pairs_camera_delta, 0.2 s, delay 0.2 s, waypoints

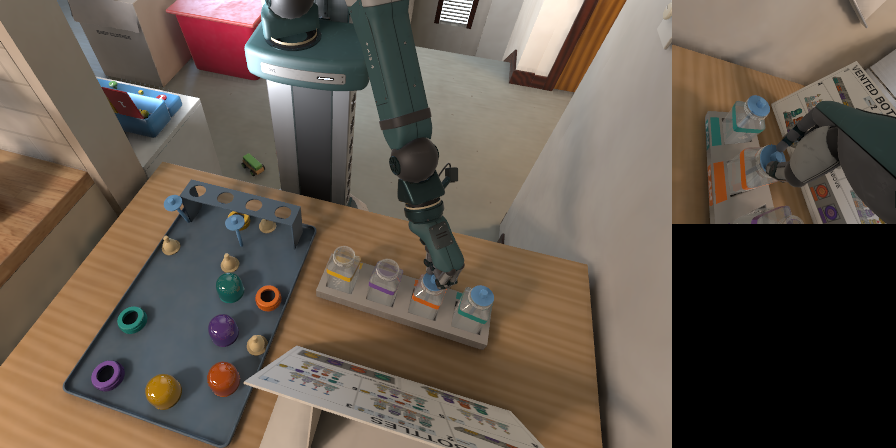R 187 98 764, 0 61 79, 41 72 -56, 10, tips 15 30 124, 16 64 126, 7 45 64. Base. Camera 812, 2 -60 -80

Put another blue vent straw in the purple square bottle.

position x=-10 y=-12 z=-16 grip=-1 thumb thumb_x=+0 thumb_y=+1 thumb_z=+0 index index_x=+0 index_y=-1 index_z=+0 middle middle_x=+0 middle_y=-1 middle_z=+9 | base forward=+0 left=+0 turn_left=+0.0
